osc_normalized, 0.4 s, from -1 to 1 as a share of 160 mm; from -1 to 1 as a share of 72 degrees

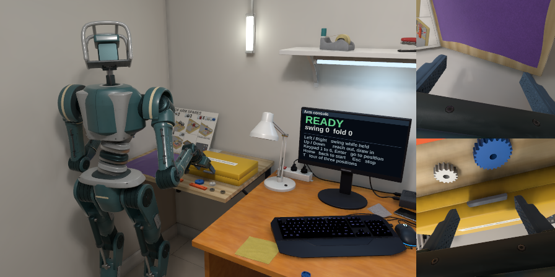R 324 -334 76, 66 -18 -73, 28 96 1, 83. L 428 196 146, 56 -11 -82, -71 45 -54, 110. Base. Camera -1352 -874 813, 91 28 -31, 29 -96 -2

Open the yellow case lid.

[0.108, -0.060, -0.125, 0.000, 0.000, 0.000, -0.54, 0.000, 0.000, 0.000, 0.000, 0.000, 0.000, -1.00, 0.000, 0.000, 0.000]
